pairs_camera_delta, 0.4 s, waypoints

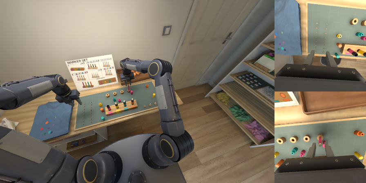R -83 -67 845, 0 61 79, 96 -22 17, 30. L -422 86 637, 0 61 79, 96 -22 18, 40. Base. Camera 757, 0 -61 -79

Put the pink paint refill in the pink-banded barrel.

R: position x=+0 y=+2 z=+2 rotation rx=+0.0 ry=+0.3 rz=+0.4 grip=-22 | L: position x=-1 y=+0 z=+0 rotation rx=+0.1 ry=-0.1 rz=-0.1 | base forward=+0 left=-1 turn_left=+0.0
